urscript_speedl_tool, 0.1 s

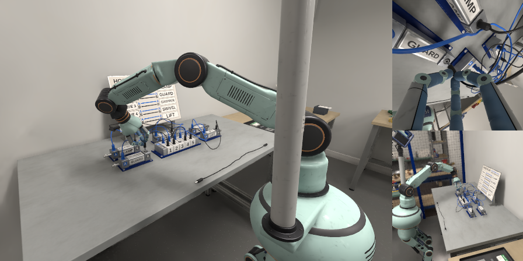R -232 366 814, 36 82 44, 45 -57 69, 5, tips 0 -19 147, 7 -2 141, -6 -2 142. Base. Camera 1321, 1 36 93, 100 -3 0

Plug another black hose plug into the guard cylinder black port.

speedl(in_tool([-0.014, -0.004, 0.041, 0.00, 0.00, 0.00]), a=5)
rq_move(240)
set_thumb([0.000, 0.000, 0.000])
set_index([0.000, 0.000, 0.000])
set_middle([0.000, 0.000, 0.000])
set_base([0.000, 0.000, 0.00])
